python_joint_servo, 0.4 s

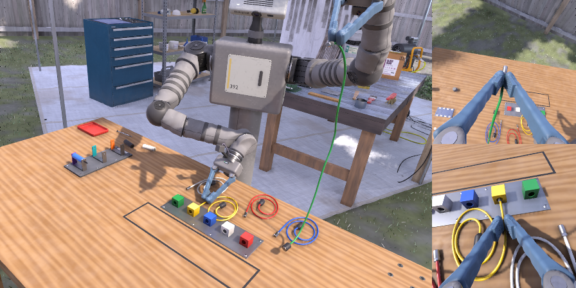R joints 65 10 -101 104 70 -139 -10, 530 -21 22, 73 -30 -61, -38 -93 0, 2. L joints 103 28 -34 64 103 -121 -135, 708 266 626, 73 -30 -62, -38 -93 0, 0. Camera 1476 206 712, -88 -20 -44, -26 96 9
right.servo_j([1.140, 0.172, -1.770, 1.817, 1.222, -2.426, -0.180])
right.gripper.move(0.002)
left.servo_j([1.804, 0.491, -0.597, 1.110, 1.801, -2.120, -2.362])
left.gripper.move(0.000)

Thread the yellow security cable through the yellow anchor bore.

right.servo_j([1.168, 0.183, -1.781, 1.780, 1.160, -2.354, -0.246])
right.gripper.move(0.000)
left.servo_j([1.805, 0.491, -0.598, 1.109, 1.802, -2.121, -2.361])
